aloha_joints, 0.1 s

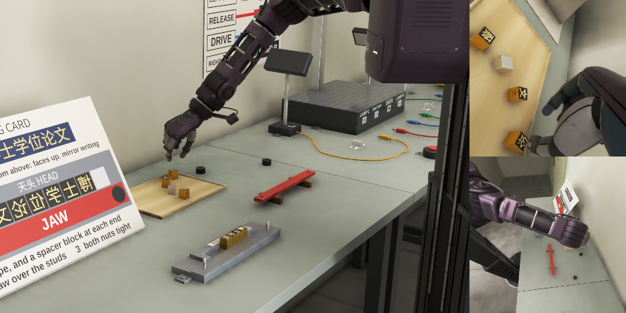R joints 71 65 -125 76 66 4 -2, 477 -410 872, 20 -26 -95, 80 60 0, 15, tips 12 20 104, 13 59 105, 5 36 62, -8 34 55, -18 32 50. Torso joints 802. Base. Camera 489 1350 1448, -8 -95 -31, -100 8 3
[1.245, 1.142, -2.177, 1.331, 1.147, 0.062, -0.037, 0.19, 0.012, 0.020, 0.104, 0.013, 0.059, 0.105, 0.005, 0.036, 0.062, -0.008, 0.034, 0.055, -0.018, 0.032, 0.050, 0.802, 0.000, 0.000, 0.000]

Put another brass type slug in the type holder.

[1.270, 1.090, -2.286, 1.234, 1.138, 0.150, 0.032, 0.19, 0.012, 0.020, 0.104, 0.013, 0.059, 0.105, 0.005, 0.037, 0.062, -0.008, 0.034, 0.055, -0.017, 0.032, 0.050, 0.802, 0.000, 0.000, 0.000]
